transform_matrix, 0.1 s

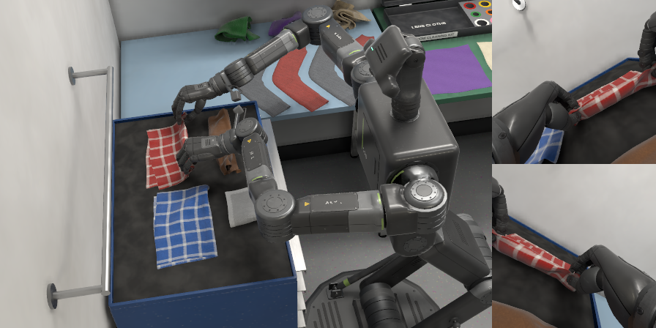R 550 -360 1007, 49 16 -86, 87 0 49, 0, tips 16 41 124, 21 56 126, 5 53 124, -13 52 121, -28 51 109. L 549 -181 1006, 49 -15 -86, -87 -1 -49, 0, tips 16 -40 124, 21 -53 126, 5 -52 125, -12 -49 121, -27 -52 109. Base. Camera 464 1098 2286, -4 -70 -72, -99 13 -6
right matrix: -0.082 0.870 0.486 0.550 0.987 0.004 0.158 -0.360 0.135 0.493 -0.859 1.007; gripper: 0.000; thumb: 0.016 0.041 0.124; index: 0.021 0.056 0.126; middle: 0.005 0.053 0.124; ring: -0.013 0.052 0.121; little: -0.028 0.051 0.109
left matrix: -0.063 -0.871 0.487 0.549 -0.989 -0.013 -0.150 -0.181 0.137 -0.491 -0.860 1.006; gripper: 0.000; thumb: 0.016 -0.040 0.124; index: 0.021 -0.053 0.126; middle: 0.005 -0.052 0.125; ring: -0.012 -0.049 0.121; little: -0.027 -0.052 0.109
base: 0.000 0.000 0.000

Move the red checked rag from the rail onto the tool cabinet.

right matrix: -0.079 0.879 0.470 0.540 0.987 0.004 0.159 -0.360 0.138 0.477 -0.868 0.997; thumb: 0.017 0.055 0.118; index: 0.021 0.047 0.122; middle: 0.005 0.049 0.123
left matrix: -0.060 -0.880 0.471 0.539 -0.989 -0.012 -0.149 -0.181 0.137 -0.475 -0.869 0.995; thumb: 0.016 -0.055 0.118; index: 0.021 -0.043 0.121; middle: 0.005 -0.048 0.123; ring: -0.012 -0.050 0.121
